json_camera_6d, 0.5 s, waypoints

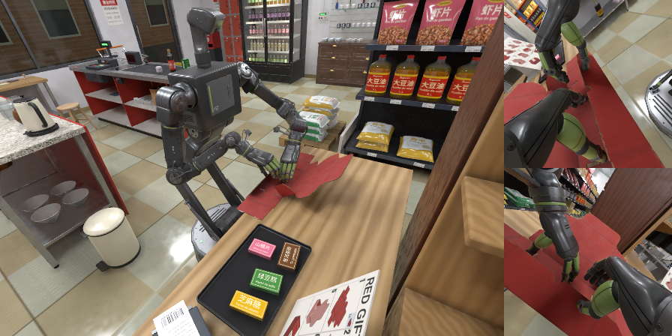R 84 22 1045, 37 79 49, 84 -7 -53, 40, tips 14 19 125, 21 74 125, 4 75 125, -12 75 122, -28 77 109. L 165 20 1130, 10 82 57, 49 -54 69, 96, tips 16 12 123, 21 -106 124, 4 -107 126, -13 -107 122, -28 -104 102. Base. Camera 1477, -7 -83 -56
{"right": {"position": [0.084, 0.022, 1.045], "rotation": [0.389, -0.609, 0.691, 0.844, -0.066, -0.533], "gripper": 0.040, "thumb": [0.014, 0.019, 0.125], "index": [0.021, 0.074, 0.125], "middle": [0.004, 0.075, 0.125], "ring": [-0.012, 0.075, 0.122], "little": [-0.028, 0.077, 0.109]}, "left": {"position": [0.165, 0.020, 1.130], "rotation": [-0.867, -0.209, 0.452, 0.488, -0.539, 0.687], "gripper": 0.096, "thumb": [0.016, 0.012, 0.123], "index": [0.021, -0.106, 0.124], "middle": [0.004, -0.107, 0.126], "ring": [-0.013, -0.107, 0.122], "little": [-0.028, -0.104, 0.102]}, "base": [0.000, 0.000, 0.000]}

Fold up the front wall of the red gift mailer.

{"right": {"position": [0.058, 0.019, 1.042], "rotation": [0.402, -0.703, 0.586, 0.829, 0.007, -0.559], "gripper": 0.031, "thumb": [0.016, 0.027, 0.123], "index": [0.021, 0.074, 0.125], "middle": [0.004, 0.075, 0.125], "ring": [-0.012, 0.075, 0.122], "little": [-0.028, 0.077, 0.109]}, "left": {"position": [0.164, 0.026, 1.137], "rotation": [-0.863, -0.225, 0.452, 0.493, -0.571, 0.656], "gripper": 0.096, "thumb": [0.015, 0.012, 0.123], "index": [0.021, -0.106, 0.124], "middle": [0.006, -0.111, 0.126], "ring": [-0.013, -0.107, 0.122], "little": [-0.028, -0.104, 0.102]}, "base": [0.000, 0.000, 0.000]}
